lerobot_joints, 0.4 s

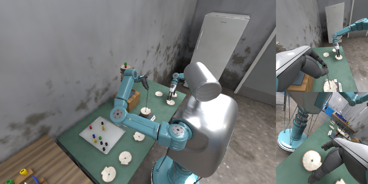R joints 75 73 -85 81 125 -77 -94, 405 -406 75, -12 1 -99, -6 100 2, 96, tips 15 -12 123, 24 103 125, 7 107 125. L joints 96 23 -62 90 104 -74 21, 468 -27 362, -41 -28 -87, -55 83 0, 4, tips 16 -32 124, 16 -59 125, 6 -44 63. Torso joints 249. Base. Camera 5 625 930, 51 -60 -61, -74 -67 4
{"right_j1.pos": 75.2, "right_j2.pos": 73.4, "right_j3.pos": -85.0, "right_j4.pos": 81.4, "right_j5.pos": 125.4, "right_j6.pos": -77.0, "right_j7.pos": -94.4, "right_grip.pos": 100, "right_thumb_x.pos": 14.7, "right_thumb_y.pos": -12.3, "right_thumb_z.pos": 122.9, "right_index_x.pos": 23.8, "right_index_y.pos": 103.5, "right_index_z.pos": 125.1, "right_middle_x.pos": 6.5, "right_middle_y.pos": 106.5, "right_middle_z.pos": 125.2, "left_j1.pos": 96.0, "left_j2.pos": 23.1, "left_j3.pos": -61.6, "left_j4.pos": 90.2, "left_j5.pos": 104.2, "left_j6.pos": -73.9, "left_j7.pos": 20.8, "left_grip.pos": 4, "left_thumb_x.pos": 15.7, "left_thumb_y.pos": -32.3, "left_thumb_z.pos": 124.0, "left_index_x.pos": 16.3, "left_index_y.pos": -58.8, "left_index_z.pos": 125.5, "left_middle_x.pos": 6.4, "left_middle_y.pos": -44.4, "left_middle_z.pos": 63.0, "t1.pos": 248.8, "forward.pos": 0.0, "left.pos": 0.0, "turn_left.pos": 0.0}

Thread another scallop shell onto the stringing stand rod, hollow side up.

{"right_j1.pos": 74.8, "right_j2.pos": 73.4, "right_j3.pos": -85.0, "right_j4.pos": 80.8, "right_j5.pos": 125.2, "right_j6.pos": -77.0, "right_j7.pos": -95.0, "right_grip.pos": 100, "right_thumb_x.pos": 14.8, "right_thumb_y.pos": -11.5, "right_thumb_z.pos": 123.5, "right_index_x.pos": 23.9, "right_index_y.pos": 105.2, "right_index_z.pos": 124.2, "right_middle_x.pos": 6.4, "right_middle_y.pos": 106.7, "right_middle_z.pos": 125.1, "left_j1.pos": 95.9, "left_j2.pos": 22.4, "left_j3.pos": -61.9, "left_j4.pos": 90.3, "left_j5.pos": 103.5, "left_j6.pos": -73.3, "left_j7.pos": 21.4, "left_grip.pos": 0, "left_thumb_x.pos": 17.8, "left_thumb_y.pos": -45.0, "left_thumb_z.pos": 120.1, "left_index_x.pos": 18.0, "left_index_y.pos": -45.8, "left_index_z.pos": 120.6, "left_middle_x.pos": 6.3, "left_middle_y.pos": -44.4, "left_middle_z.pos": 62.9, "t1.pos": 248.8, "forward.pos": 0.0, "left.pos": 0.0, "turn_left.pos": 0.0}
